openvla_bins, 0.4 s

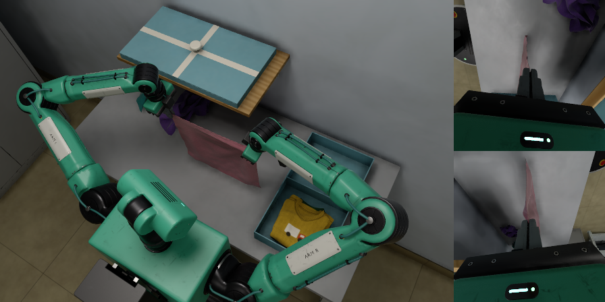R 77 3 1296, -15 23 96, -52 81 -28, 2. L -197 -130 1399, 23 44 87, 50 -82 28, 2. Base. Camera 1452, -8 -50 -86

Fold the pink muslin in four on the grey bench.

121 153 142 110 123 128 0 121 154 143 113 121 133 0 128 128 128
